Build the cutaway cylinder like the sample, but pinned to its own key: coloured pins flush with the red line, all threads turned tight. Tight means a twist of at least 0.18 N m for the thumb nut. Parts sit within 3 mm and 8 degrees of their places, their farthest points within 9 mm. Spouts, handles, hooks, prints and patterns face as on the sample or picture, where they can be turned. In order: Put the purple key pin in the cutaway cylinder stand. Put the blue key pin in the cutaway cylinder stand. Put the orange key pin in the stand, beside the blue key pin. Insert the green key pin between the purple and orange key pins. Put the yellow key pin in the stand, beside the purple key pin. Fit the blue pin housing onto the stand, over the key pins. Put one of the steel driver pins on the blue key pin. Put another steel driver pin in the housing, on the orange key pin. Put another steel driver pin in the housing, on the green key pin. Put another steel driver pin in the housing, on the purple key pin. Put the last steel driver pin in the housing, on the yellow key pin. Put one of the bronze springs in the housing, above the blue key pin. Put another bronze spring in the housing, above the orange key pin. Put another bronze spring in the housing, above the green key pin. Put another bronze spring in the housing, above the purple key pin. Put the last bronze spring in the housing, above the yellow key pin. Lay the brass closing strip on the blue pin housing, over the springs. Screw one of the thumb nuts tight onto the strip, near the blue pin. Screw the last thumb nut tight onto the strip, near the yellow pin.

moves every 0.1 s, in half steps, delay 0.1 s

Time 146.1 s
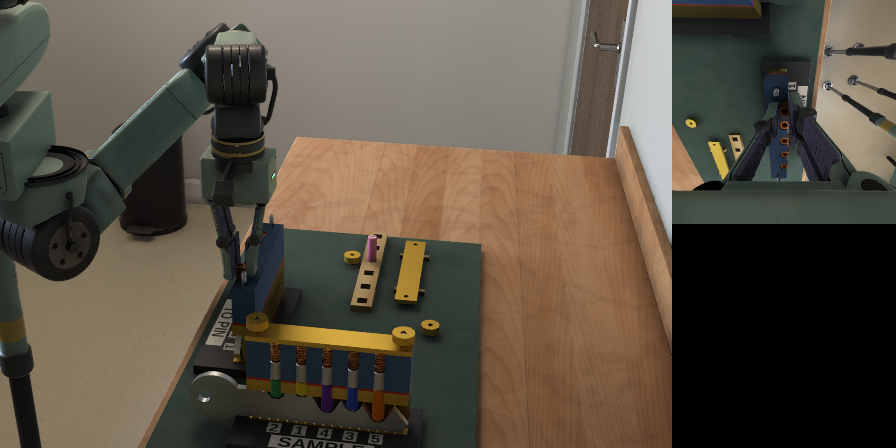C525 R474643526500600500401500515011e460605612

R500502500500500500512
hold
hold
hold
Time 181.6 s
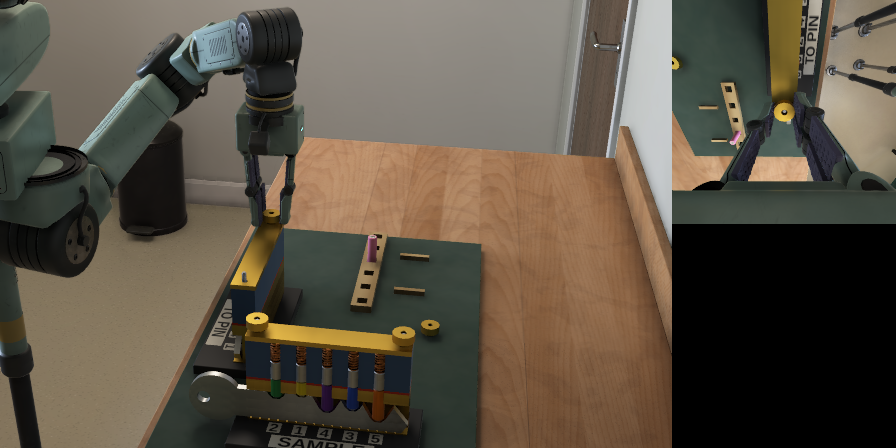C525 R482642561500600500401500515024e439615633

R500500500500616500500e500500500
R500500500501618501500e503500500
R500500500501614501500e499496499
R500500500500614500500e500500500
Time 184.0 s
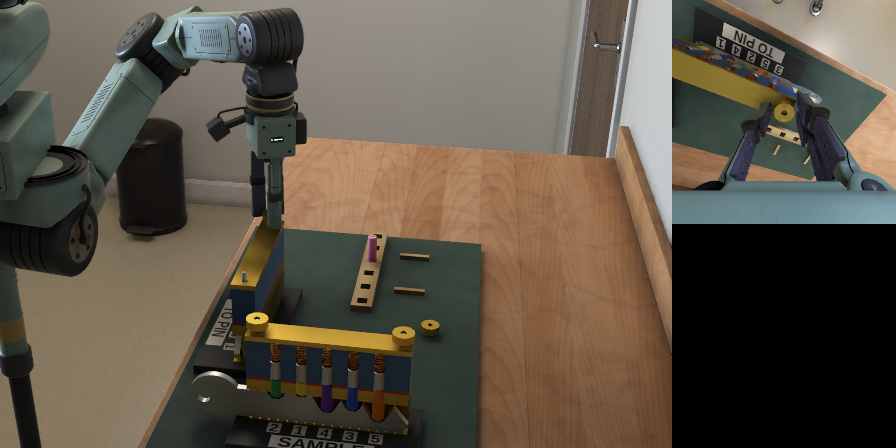C525 R481642561500600500475500597033e432606632

R500500500501388499500e503506503
R500500500501388499500e500500500
R500500500500386500500e497500500
R500500500499386499500e499500501
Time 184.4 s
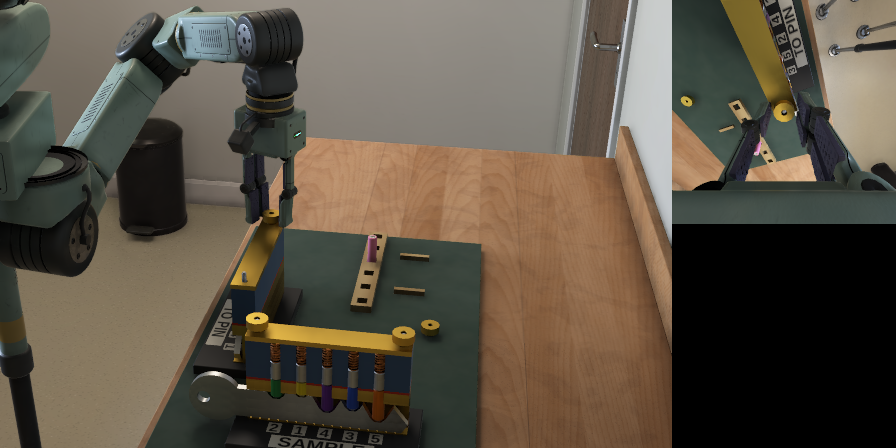C525 R481642561500600501408500540033e432606632

R500500500499388499500e499500501
R500500500500388500500e503502500
R500500500500388500500e506506500
R500500500500388500500e501500499
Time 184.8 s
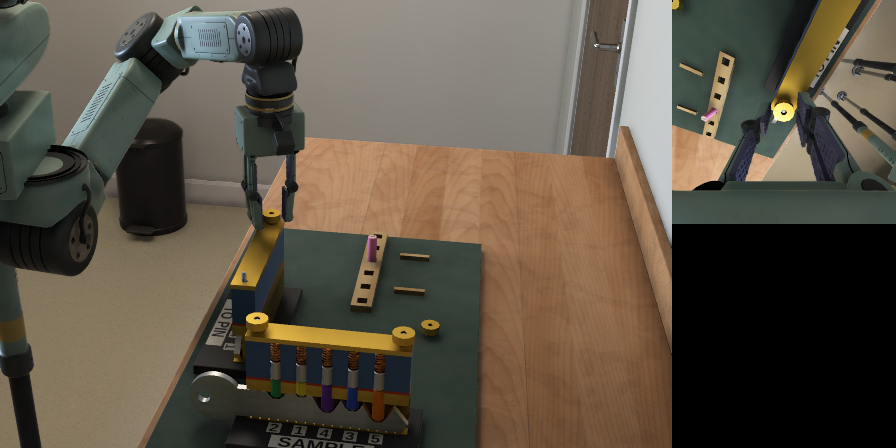C525 R481642561500600500408500461033e432606632

R500500500500388500500e500500500
R500500500500388500500e496496499
R500500500500388500500e499498499
R500500500500388500500e501502501
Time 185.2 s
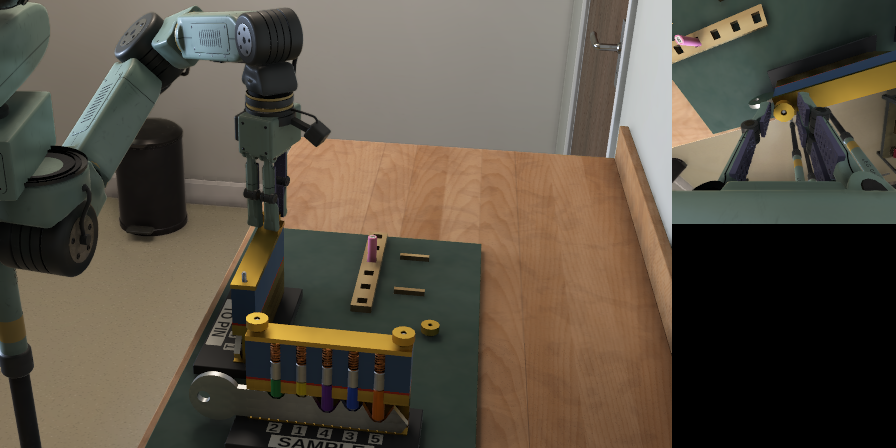C525 R481642561500600500465500406033e432606632

R500500500500388500500e504504501
R500500500500386500500e500500500
R500500500500388500500e503502500
R500500500500388500500e499498499
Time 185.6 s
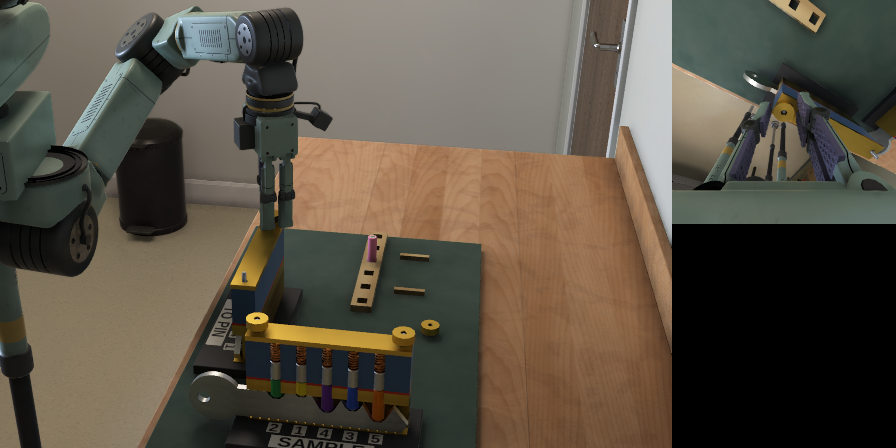C525 R481642561500600500534500406033e432607632

R500500500500390500500e500500500
R500500500500388500500e504504501
R500500500500388500500e500500500
R500500500500386500500e499498499
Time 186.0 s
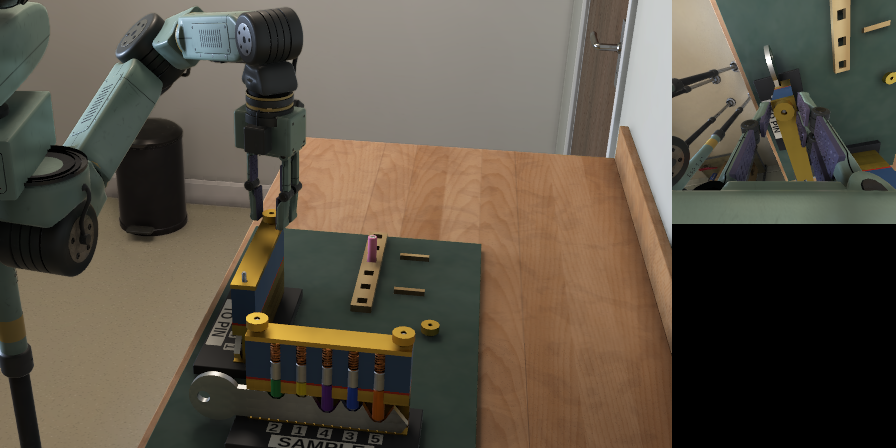C525 R481642561500600500595500470033e432607632

R500500500500412500500e500500500
R500500500500454500500
hold
hold
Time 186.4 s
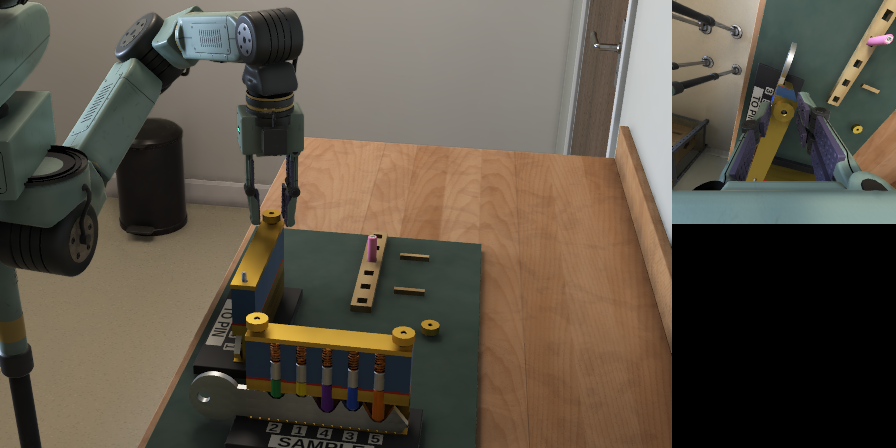C525 R481642561500600500598500519033e432607632

R500500500500500500485
hold
hold
hold
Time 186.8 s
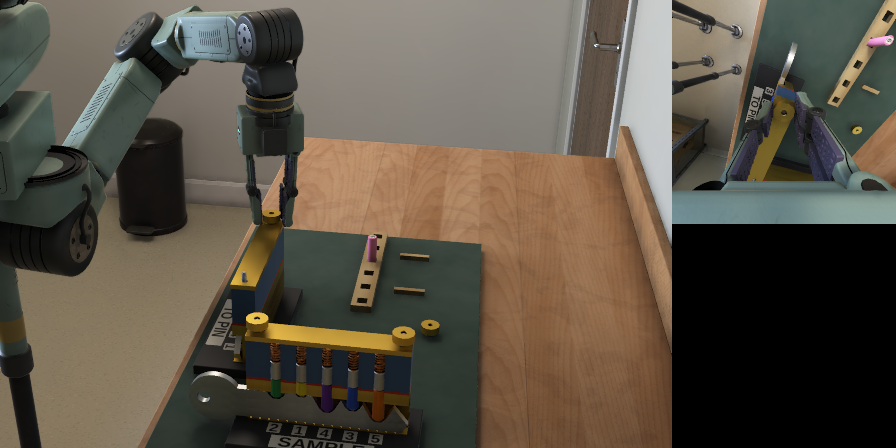C525 R481642561500600500598500520025e432606632

hold
hold
hold
R501500499500500500490
R501500499500524500500
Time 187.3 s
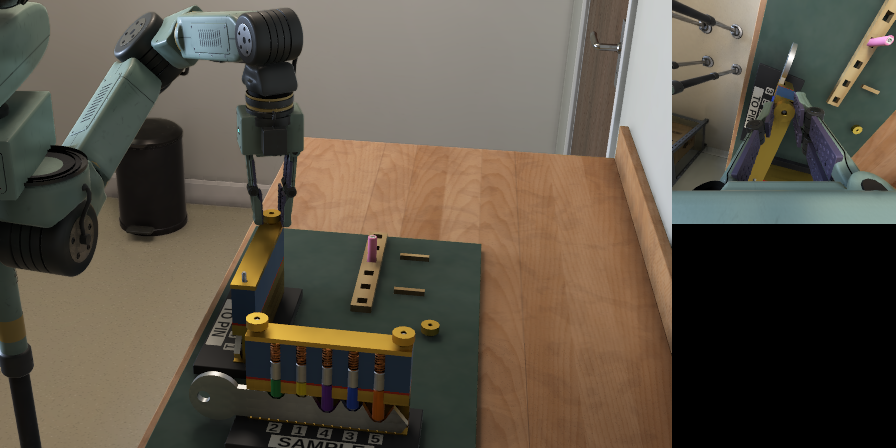C525 R481642561500600500598500520024e432606632

R501500499500568500500e541544507
R500500500500600500500e548554509
R500500500500610500500e532538504
R501500499500614500500e513514501
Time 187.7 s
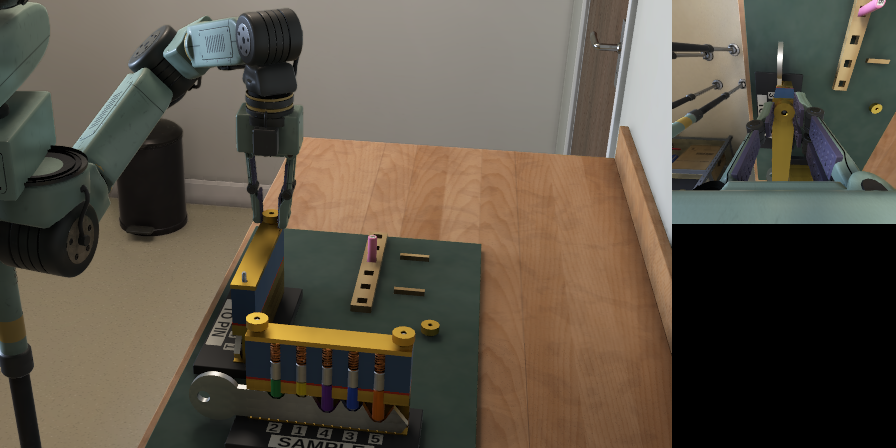C525 R481642561500600500599500489024e438613633

R501500499500614500500e501502501
R501500499500614500500e500500500
R500500500500610500500e497498500
R500500500500610500500e500500500
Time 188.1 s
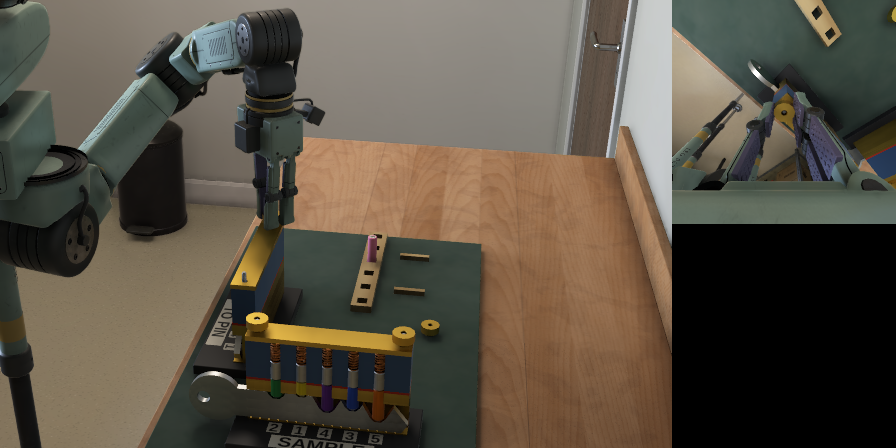C525 R481642561500600500552500415023e439615633

R500500500500612500500e499498499
R500500500500614500500e504504499
R500500500500610500500e501500499
R500500500501610501500e500498500
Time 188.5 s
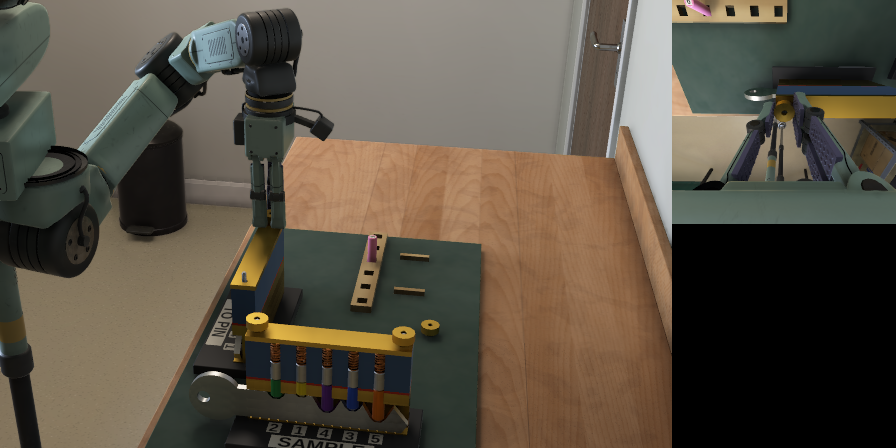C525 R481642561500600500475500403023e439615633

R500500500501610501500e500498500
R500500500501612501500e497494500
R500500500500612500500e500500500
R500500500500612500500e499498499
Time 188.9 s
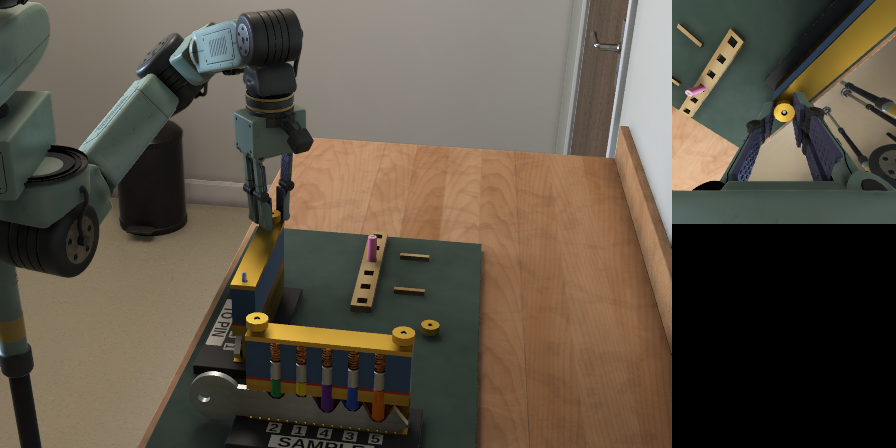C525 R482642561500600500419500442023e439615633

R500500500500614500500e503504500
R500500500500614500500e501500499
R500500500500614500500e500500500
R500500500500612500500e499498499
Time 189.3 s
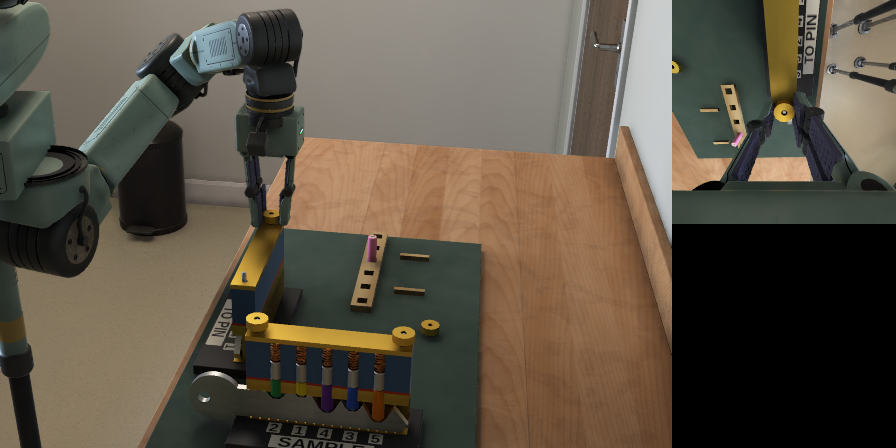C525 R481642561500600500404500528023e439615633

R500500500500614500500e496494499
R500500500500612500500e500500500
R500500500500612500500e500498500
R500500500500606500500e504502499
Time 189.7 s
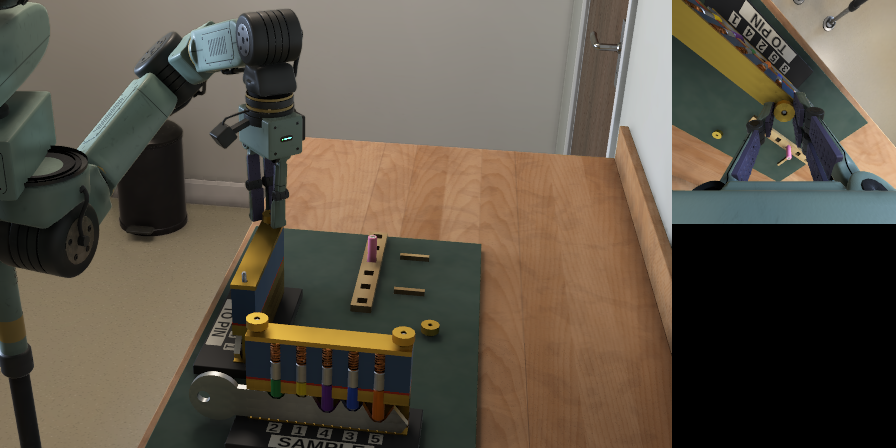C525 R481642561500600500453500588023e439615633

R500500500500592500500e503502500
R500500500500574500500e503504500
R500500500500558500500e504504499
R500500500500540500500e501500499
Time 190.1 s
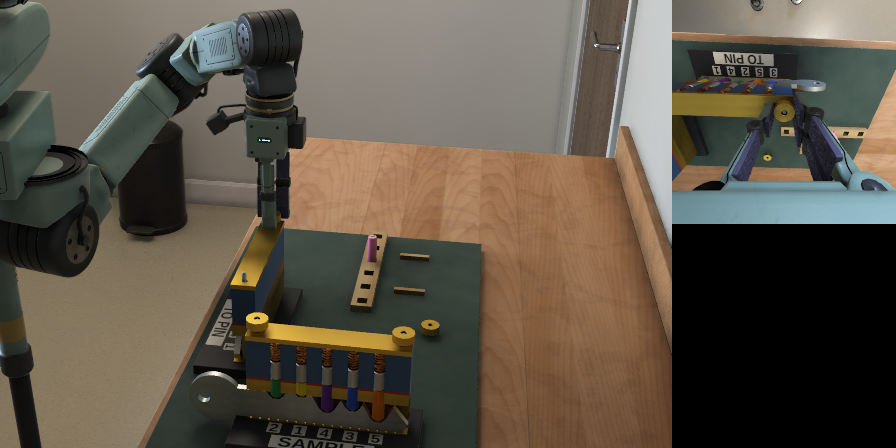C525 R481642561500600500518500598023e439615633

hold
hold
hold
R500500500500502500511
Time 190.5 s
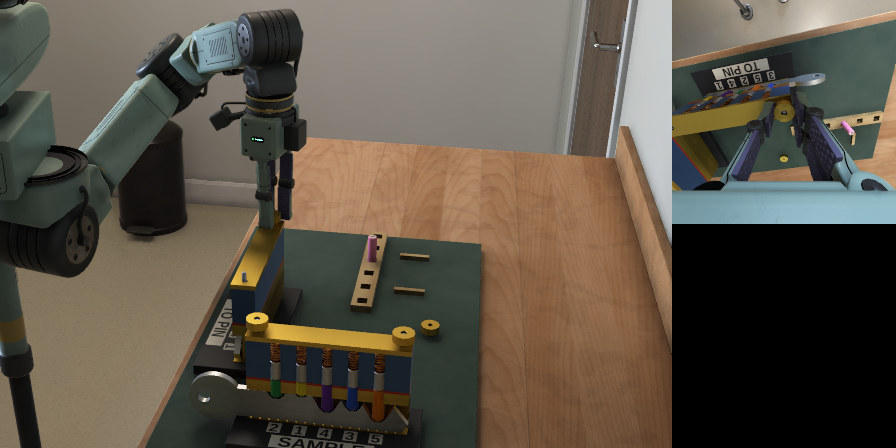C525 R481642561500600500534500594023e439615633

hold
hold
hold
hold
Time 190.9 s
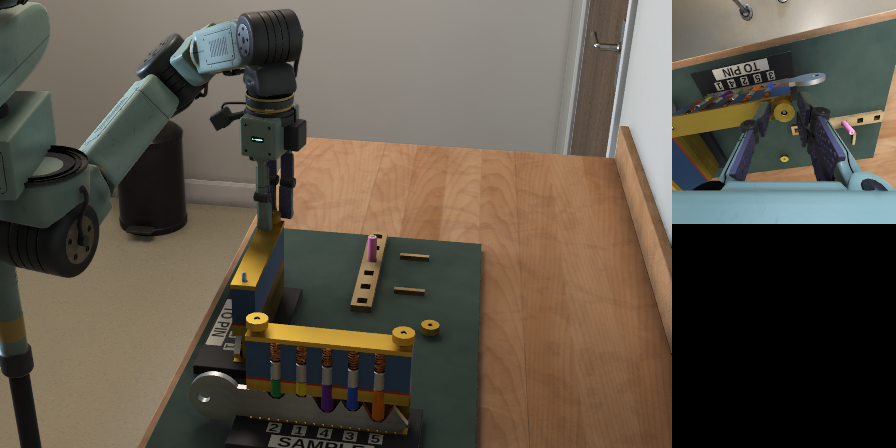C525 R481642561500600500535500594035e439615633

hold
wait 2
R500486500
R503470500501498499500
R504464499501490499500
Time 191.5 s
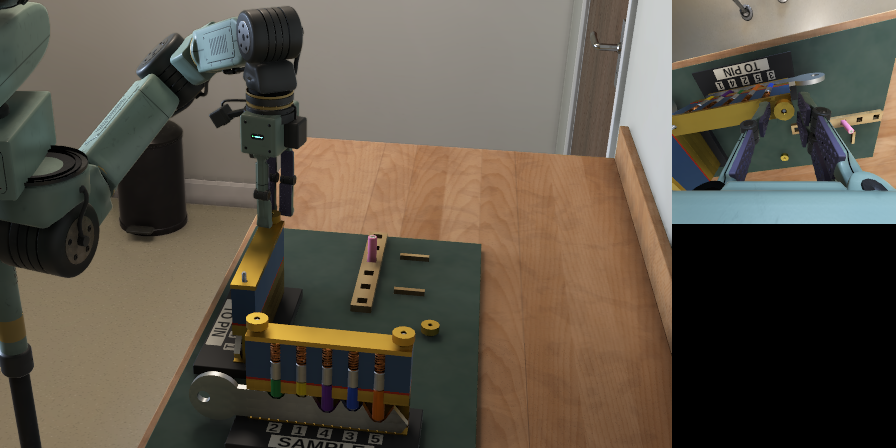C525 R481641561500600500535500594035e439615633

R510466496500478500500
R523478492500468500500e493462482
R535492487500462500500
R550506482500460500500
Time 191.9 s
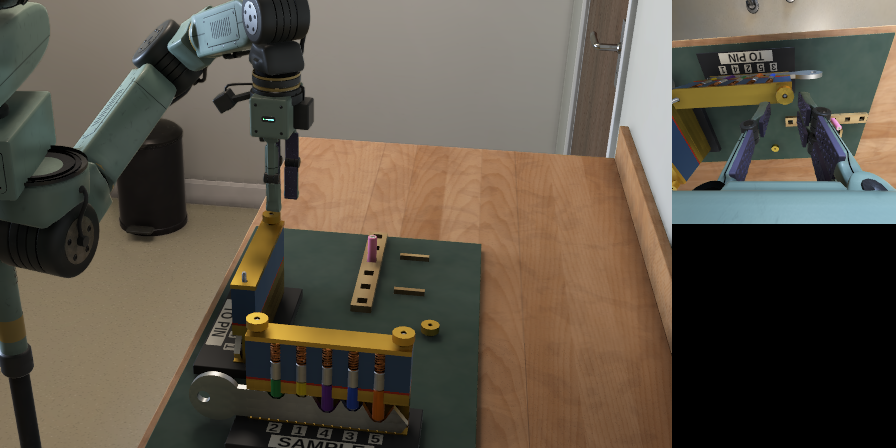C525 R485634560500600500518500598035e439609630

R561518479500460500500
R571528475500462500500e545496472
R579534472499460499500e561512471
R584542471500460497500e558514468
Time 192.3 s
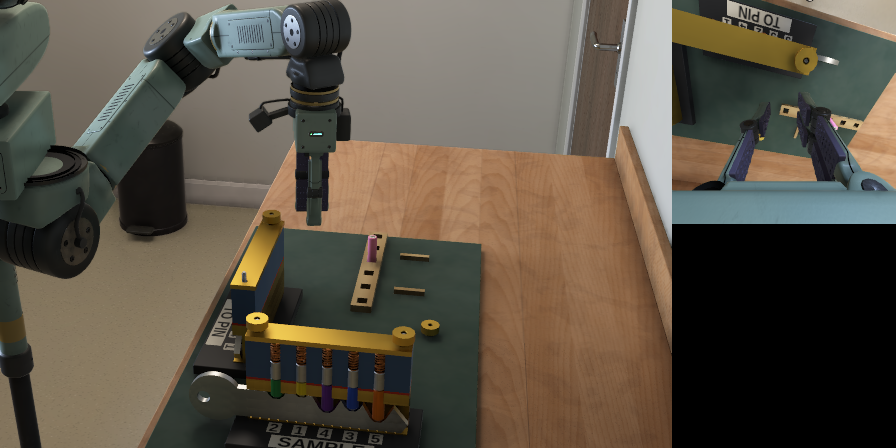C525 R498638555499600500490500599035e445604624

R586548471500460497500e564524465
R586552468500462497500e570536465
R585556467499462499500
R584560468500462500500
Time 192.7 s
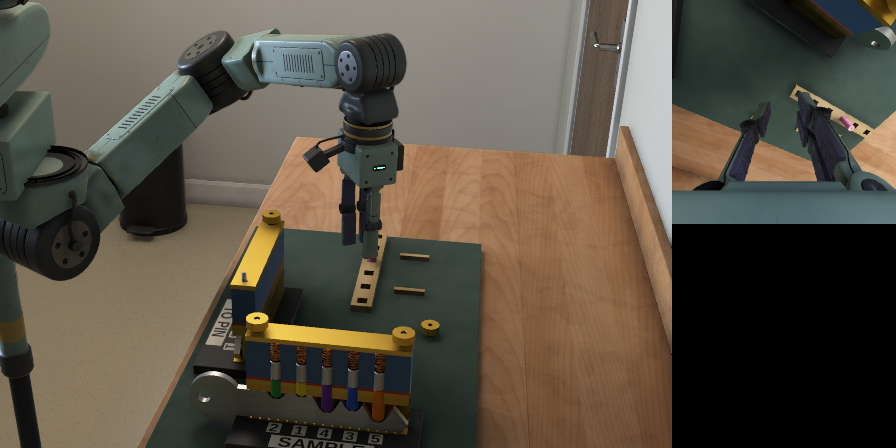C525 R516648548499600500462500593035e458609617

R577558469501464499500
R571560469500474497500
R561560474500484497500
R545552483
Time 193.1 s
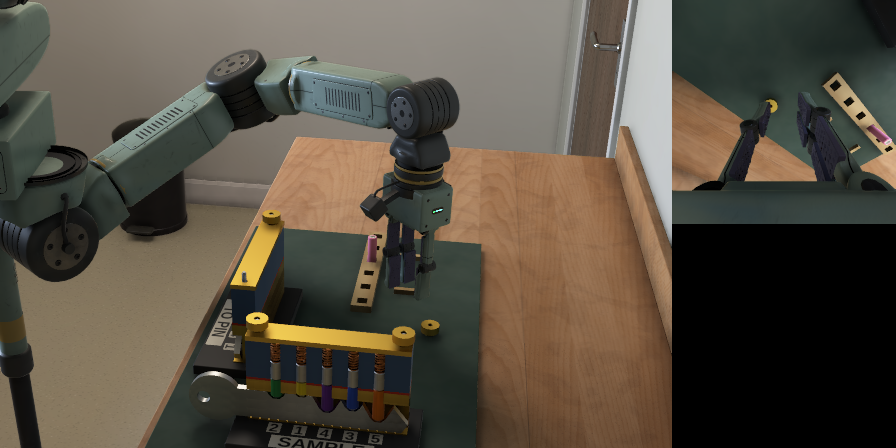C525 R531661542499600500442499582035e469614607

R531540492
R516526499
R507516501499500499500
hold
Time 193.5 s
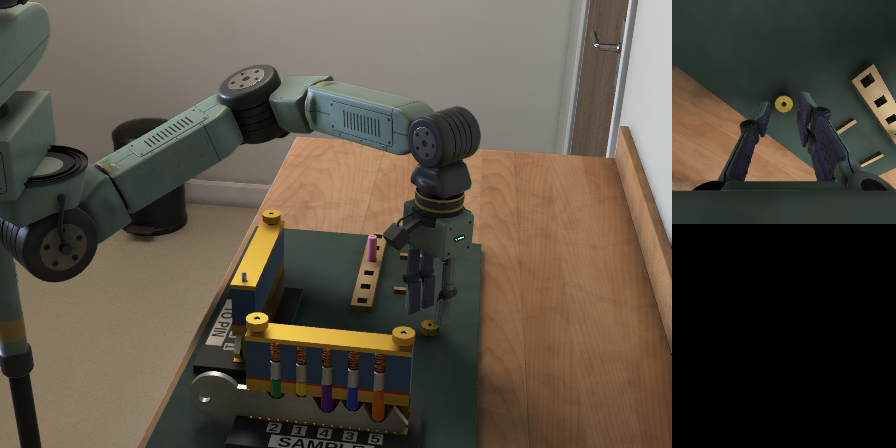C525 R537668541499600501441499581035e474618604

R500502500
hold
hold
R501508501
R501516501
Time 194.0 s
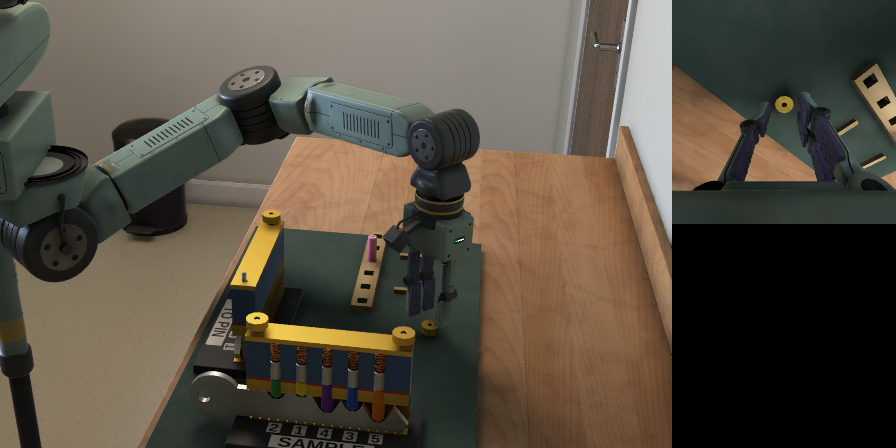C525 R537669541500600500441500581035e474619604

R501524501
R500524500
R500518500
R500510500
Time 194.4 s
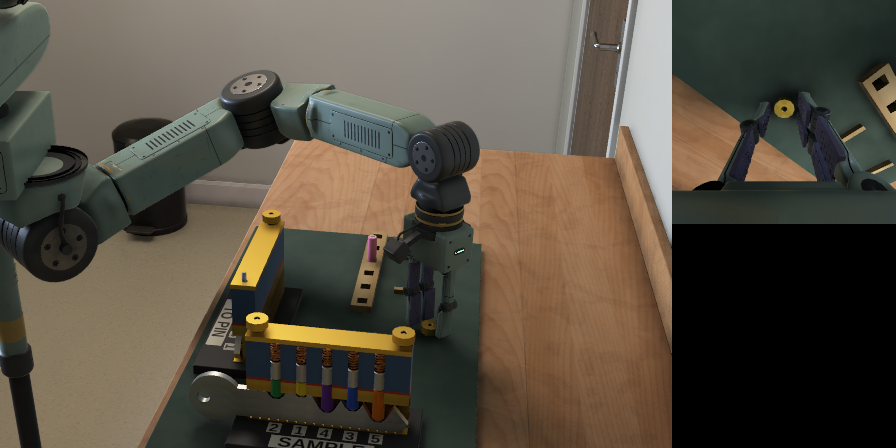C525 R537673541500600500441500581035e474621605

R500504500
hold
R500500500500500500485
hold
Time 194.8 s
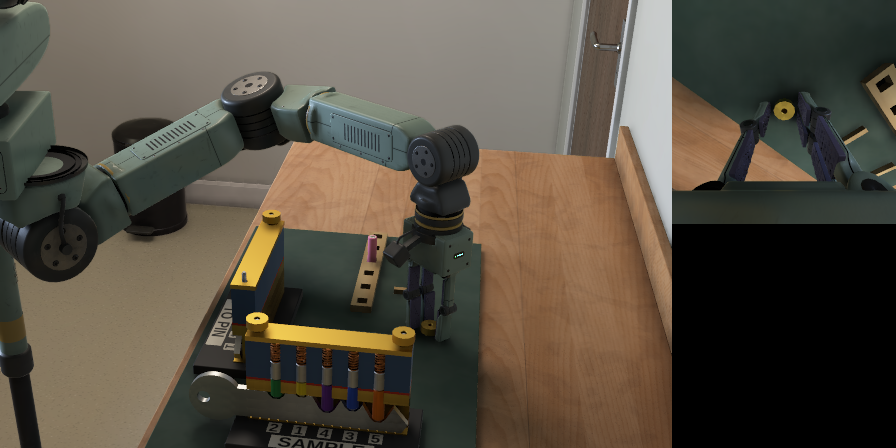C525 R537674541500600500441500581035e474621605

hold
hold
R500500500500500500491
hold
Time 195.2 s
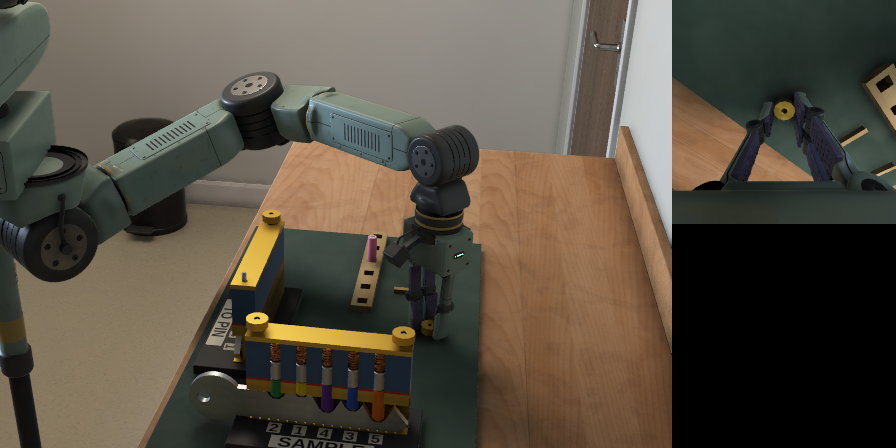C525 R537674541500600500441500581024e474621605

R500498500
R499486499500496500500
R496470499500490500500
R482454493500478500500
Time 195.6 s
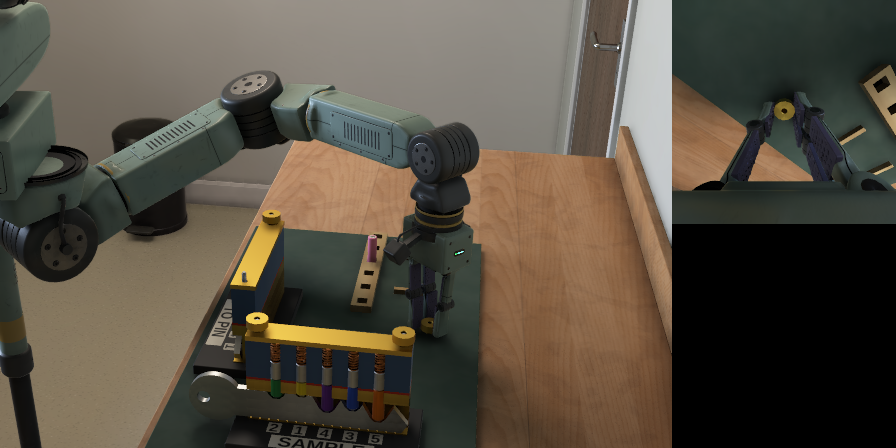C525 R537672541500600500439500579024e474621605

R462444487500468500500
R439436478500464500500e479466507
R424432474500464500500e479474510
R417438473500466500500e476470510
